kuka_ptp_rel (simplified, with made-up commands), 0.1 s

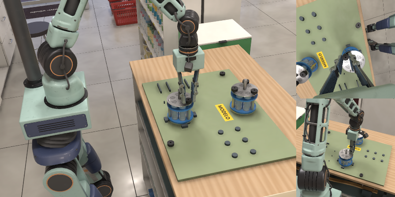R joints -16 25 -27 116 16 43 71, 454 -50 133, 0 0 -100, -100 3 0, 23. Torso joints 438. Base. Camera 148 -1032 832, 13 82 -56, 98 -20 -7

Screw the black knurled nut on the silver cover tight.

PTP_REL {A1 1.74, A2 -0.42, A3 2.05, A4 0.05, A5 -1.33, A6 -0.30, A7 -6.70}
GRIP(38.1)
